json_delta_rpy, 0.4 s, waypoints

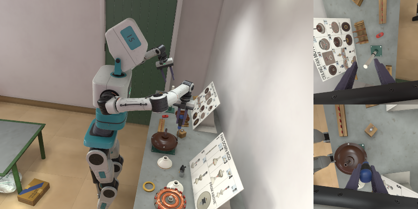R 497 -91 212, 0 0 -100, 96 -29 0, 29. L 424 353 320, 39 11 -91, -92 2 -39, 55. Base. Camera 268 -1362 1024, 4 88 -48, 99 1 11

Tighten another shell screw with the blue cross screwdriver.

{"right": {"position": {"x": -0.6, "y": -0.9, "z": 6.9}, "rotation": {"roll": -0.1, "pitch": 0.0, "yaw": 31.9}, "grip": 0.00}, "left": {"position": {"x": -0.5, "y": 0.0, "z": 0.4}}}
